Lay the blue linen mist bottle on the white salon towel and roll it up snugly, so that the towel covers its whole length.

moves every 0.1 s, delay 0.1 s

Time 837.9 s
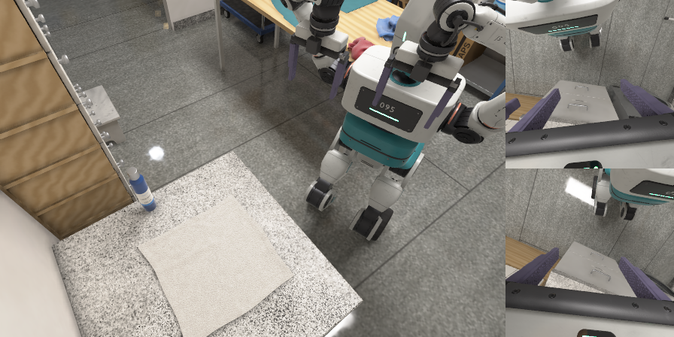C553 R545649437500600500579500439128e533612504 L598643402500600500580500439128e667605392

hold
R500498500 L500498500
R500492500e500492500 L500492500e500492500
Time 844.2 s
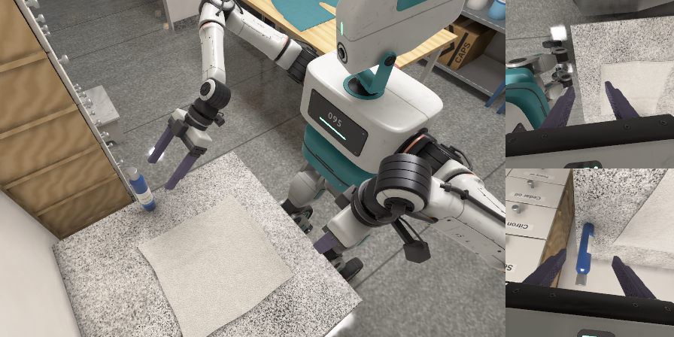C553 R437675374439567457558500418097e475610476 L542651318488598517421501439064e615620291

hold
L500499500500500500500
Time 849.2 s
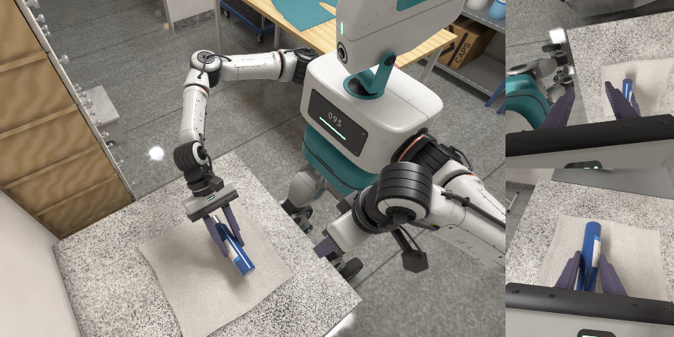C553 R489695330536577447417500444037e467637441 L542652316488598517418500442064e615621291

R500514500e500503498
R500512500
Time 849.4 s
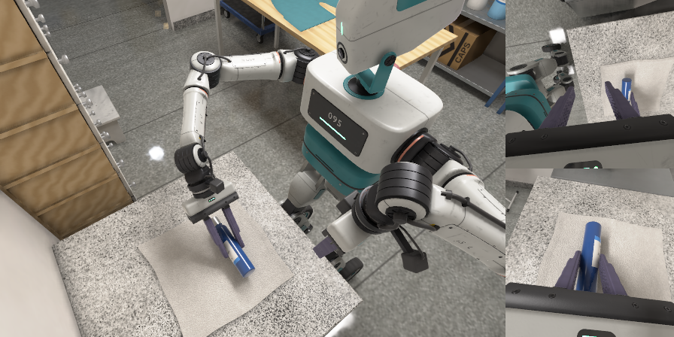C553 R489698330536577447417500444037e467638441 L542652316488598517418500442064e615621291

R500509500500500500521
R500505500
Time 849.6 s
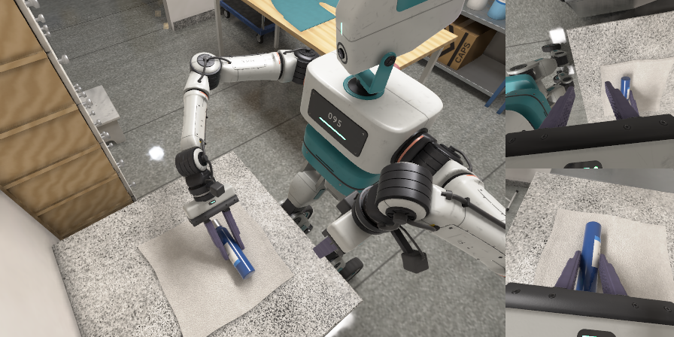C553 R489701330536577447417500444037e467639440 L542652316488598517418500442064e615621291

hold
hold
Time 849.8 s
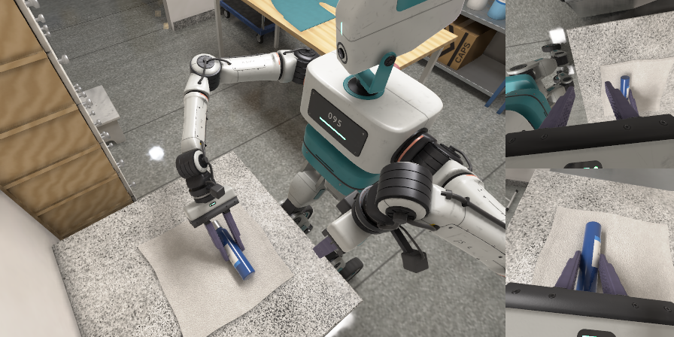C553 R489702330536576447417500444037e467639440 L542652316488598517418500442064e615621291

hold
hold
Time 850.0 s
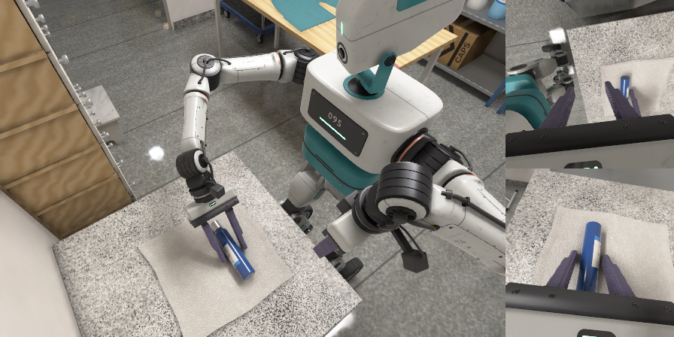C553 R489702330536576447417500444058e467639440 L542652316488598517418500442064e615621291

hold
hold
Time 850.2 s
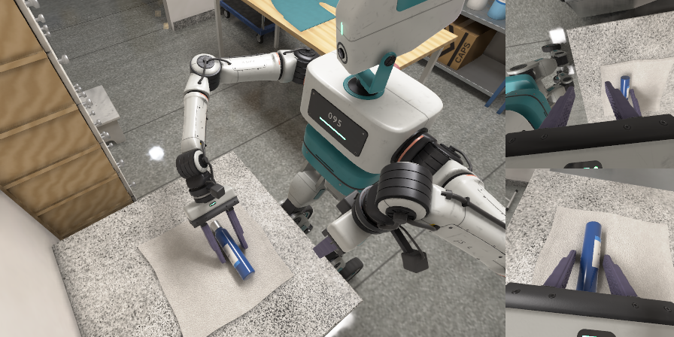C553 R489702330536576447417500444058e467639440 L542652316488598517418500442064e615621291

hold
hold
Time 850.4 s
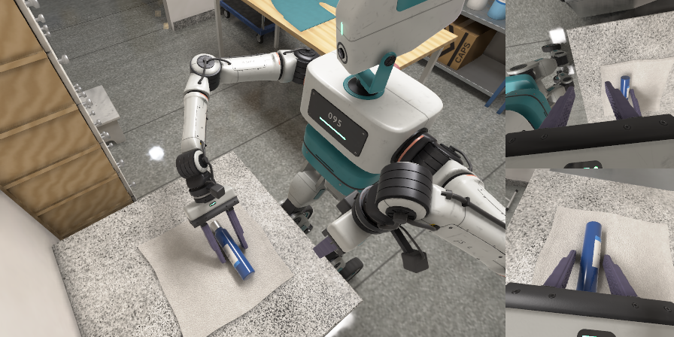C553 R489702330536576447417500444058e467639440 L542652316488598517418500442064e615621291

hold
R500496500
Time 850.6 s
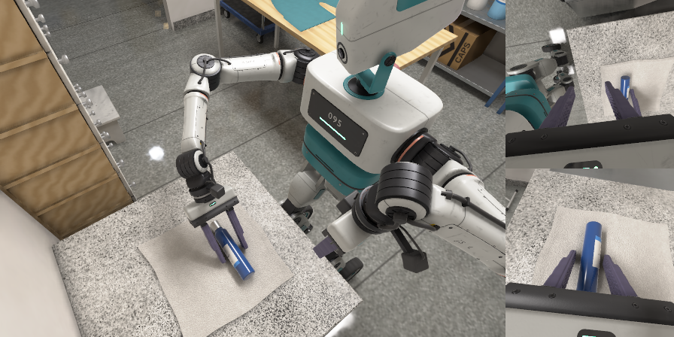C553 R489702330536576447417500444058e467639440 L542652316488598517418500442064e615621291

R500492500
R500485500 L498503501
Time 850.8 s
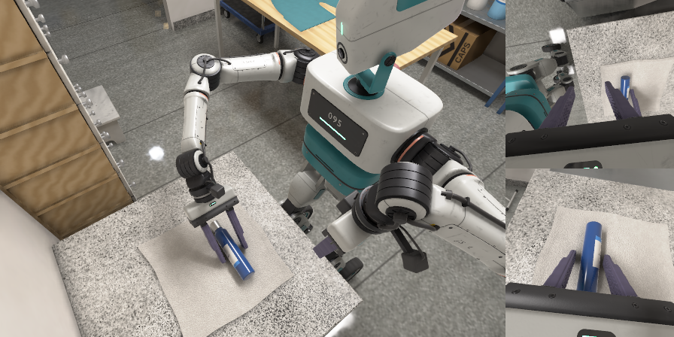C553 R489702330536577447417500444058e467639440 L542652316488598517418500442064e615621291

R500479502500500500496 L495508503500500500491
R501480508503500502500 L488519505500501500500
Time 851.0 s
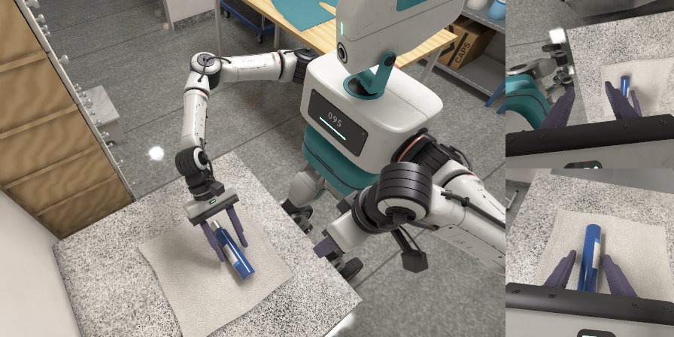C553 R489699330536576447417500444058e467638441 L542652317488598517418500442064e615621290

R502485515506500504487 L481530508500501500481
R503493524509500506500 L474541511
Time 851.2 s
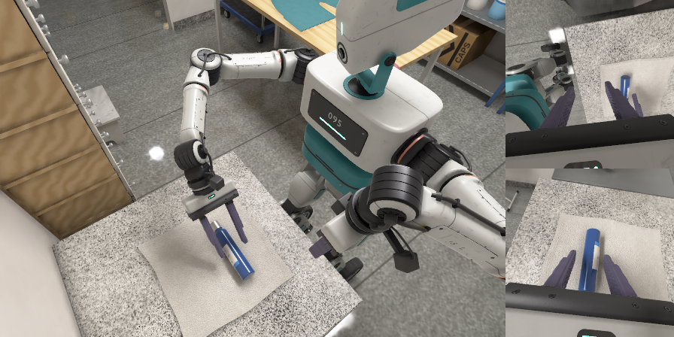C553 R489694332535578448417500444054e468634442 L540656318488598517418500443064e614622290

R503500532512500508490 L469548512500500500474e480509497
R504504538515500509500 L469549513e477509498
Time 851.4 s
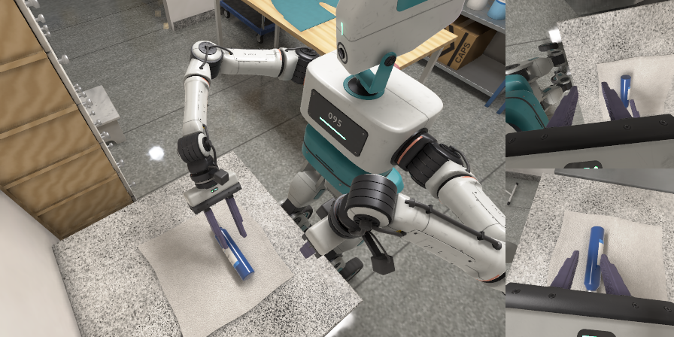C553 R490692336531582453417499444045e468630443 L534665320489598517418500443045e610624289

R505505540516500510491 L470547513500501501492e476510499
R505505539515500510500 L472544512
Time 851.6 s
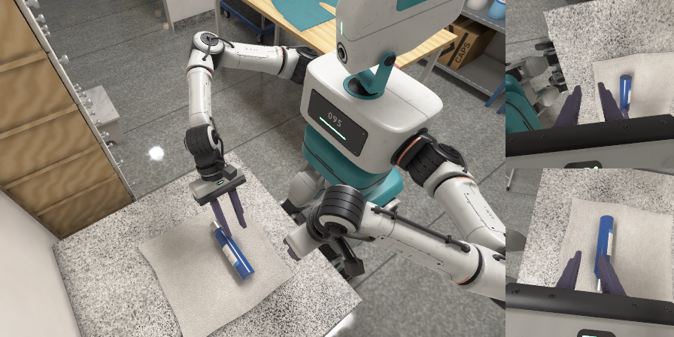C553 R491693345525589462417500444035e470624445 L527676323489598517418501443035e604626289

R504505536514500509500 L474540510500500501496
R503504526511500506500 L480530508
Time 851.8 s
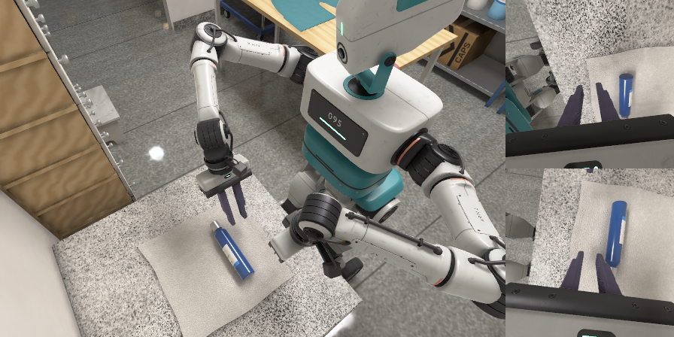C553 R492694353518594472417499444026e472618446 L521686326489598517417501444027e599629289

R502502515507500504500 L487519505
R501501507 L494509501
